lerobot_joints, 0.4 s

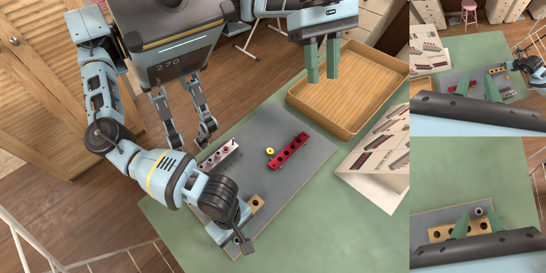R joints 112 15 -77 55 -113 74 25, 733 -120 70, 37 9 -93, 25 -97 0, 41. L joints 135 32 -61 98 -105 101 49, 575 144 399, 63 -13 -77, -21 -98 -1, 31. Torso joints 361. Base. Camera 761 -201 702, -48 20 -85, 46 89 -5
{"right_j1.pos": 111.6, "right_j2.pos": 14.6, "right_j3.pos": -77.0, "right_j4.pos": 54.7, "right_j5.pos": -112.6, "right_j6.pos": 73.8, "right_j7.pos": 25.3, "right_grip.pos": 37, "left_j1.pos": 135.1, "left_j2.pos": 32.3, "left_j3.pos": -61.2, "left_j4.pos": 98.3, "left_j5.pos": -105.0, "left_j6.pos": 100.7, "left_j7.pos": 49.2, "left_grip.pos": 29, "t1.pos": 361.4, "forward.pos": 0.0, "left.pos": 0.0, "turn_left.pos": 0.0}

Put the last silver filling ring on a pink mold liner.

{"right_j1.pos": 111.4, "right_j2.pos": 14.7, "right_j3.pos": -77.1, "right_j4.pos": 54.8, "right_j5.pos": -113.0, "right_j6.pos": 73.5, "right_j7.pos": 25.7, "right_grip.pos": 37, "left_j1.pos": 135.1, "left_j2.pos": 32.3, "left_j3.pos": -61.2, "left_j4.pos": 98.3, "left_j5.pos": -105.0, "left_j6.pos": 100.7, "left_j7.pos": 49.2, "left_grip.pos": 29, "t1.pos": 361.4, "forward.pos": 0.0, "left.pos": 0.0, "turn_left.pos": 0.0}
